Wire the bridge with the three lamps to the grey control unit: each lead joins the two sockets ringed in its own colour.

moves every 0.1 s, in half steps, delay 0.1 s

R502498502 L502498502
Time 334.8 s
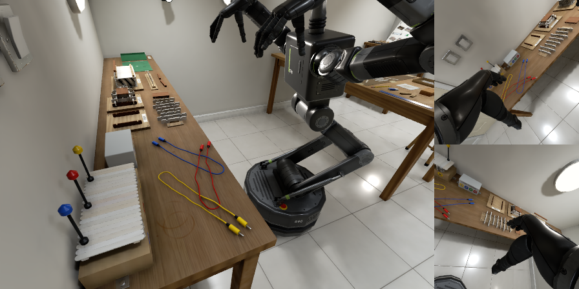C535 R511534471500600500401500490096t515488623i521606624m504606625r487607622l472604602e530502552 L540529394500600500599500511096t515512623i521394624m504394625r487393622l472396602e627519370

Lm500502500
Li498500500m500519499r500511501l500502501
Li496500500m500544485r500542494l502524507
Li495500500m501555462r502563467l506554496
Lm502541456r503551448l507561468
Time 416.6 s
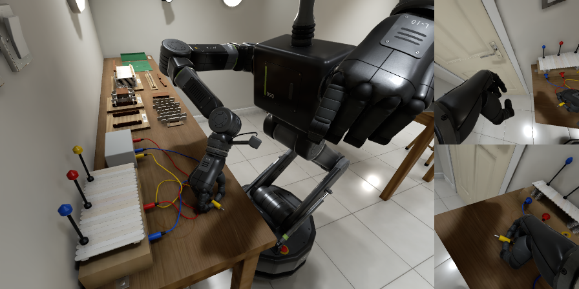C535 R499613339516598485433500425000t518535605i519557607m507544564r491541557l479541552e466541429 L532536303483597515565500576008t517470607i518437608m506457574r490460566l479461560e630519315

R485464518499552494500t500502499i500498499m500501500r499501499
R481468519499556494500r499501500
R477472521499560494500m500500502l500500501
R474476524499560494500i501496498m500500501
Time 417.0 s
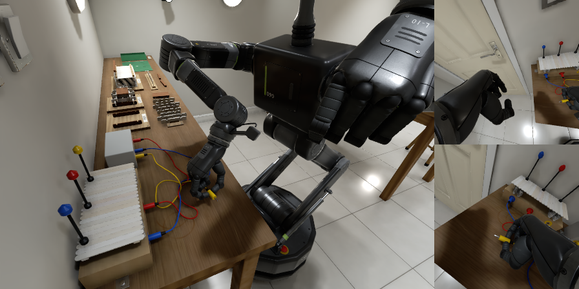C535 R496606342514597479412503453001t518535606i518557608m507545564r490542557l478541551e467538427 L532536304483597515565500576008t517470607i518437608m506457574r490460566l479461560e630519315

R470480526501558496500t501504498
R465482527501558496500t500502499i500497498l501500500
R465486527499558494500
R463490529499558494500
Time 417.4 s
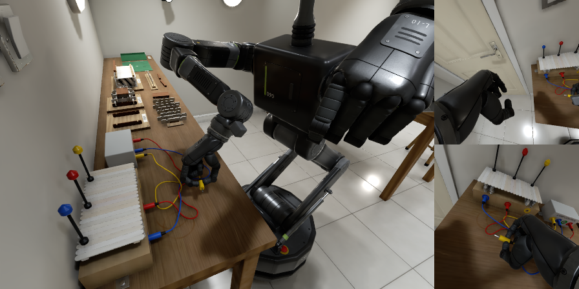C535 R489602347508596473400506494001t518535606i518557608m507545564r490542557l478542552e468537426 L532536303483597515565500576008t517470607i518437608m506457574r490460566l479461560e630519315

R463494529499560494500r500500501
R461496526501560494500
R462500524501558494500
R462504524499558494500
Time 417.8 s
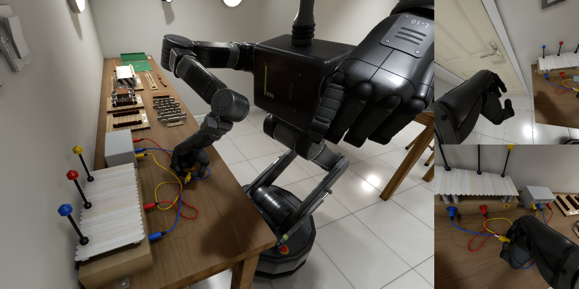C535 R481601352500596471407511535001t518535606i518557608m507545564r490542558l478542552e469539425 L532536304483597515565500576008t517470607i518437608m506457574r490460566l479461560e630519315

R464506523499558496500
R464508521499558496500e508504489
R465512517499558494500e508516487
R466512513499558494500
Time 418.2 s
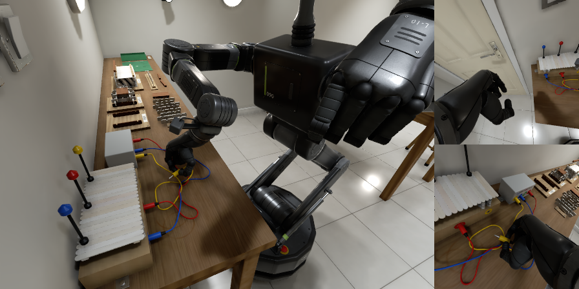C535 R474603356493596472426514566001t518535606i518557608m507545564r490542558l478541552e469541424 L532536304483597515565500576008t517470607i518437608m506457574r490460566l479461560e630519315

R468518509501554494500m500500501
R469522503501546496500
R476520500498530498500t501503499i501496498m499500500r500500499
R488510502t501504499i501495498m500500499
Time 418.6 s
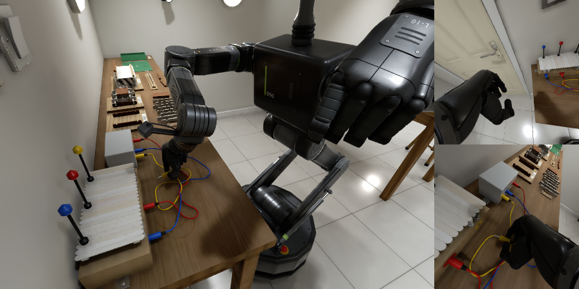C535 R467607358487596476457516589001t518535606i518557608m507545565r490542558l478541552e471546421 L532536304483597515565500576008t517470607i518437608m506457574r490460566l479461560e630519315

Rt501503499i501496498m500500498l500500499
R502496502500500500500t500502499i500497499m500500499
Rl500499500
Rm500500501
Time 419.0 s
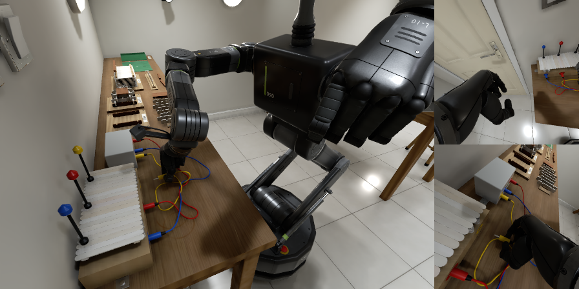C535 R465608358486596476462517591001t518534606i518557608m506545564r490542557l478541551e471547421 L532536304483597515565500576008t517470607i518437608m506457574r490460566l479461560e630519315

R496500501r500500501l501500501
R481502493497500504500
R466504485497500508500
R464502482
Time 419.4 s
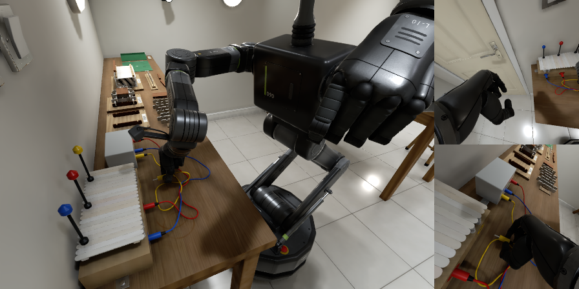C535 R464609357485596476462517591001t518534606i518557608m507545564r490542558l479541552e471547421 L532536304483597515565500576008t517470607i518437608m506457574r490460566l479461560e630519315

R471500489497500504500
R483498495
R488498498
R492496499
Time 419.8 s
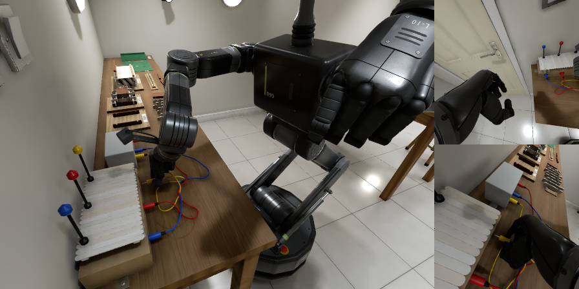C535 R457609354482595474462517591001t518534606i518557608m507545564r490542558l479541552e473548419 L532536303483597515565500576008t517470607i518437608m506457574r490460566l479461560e630519315

R494498499
hold
hold
R500496502500500500500
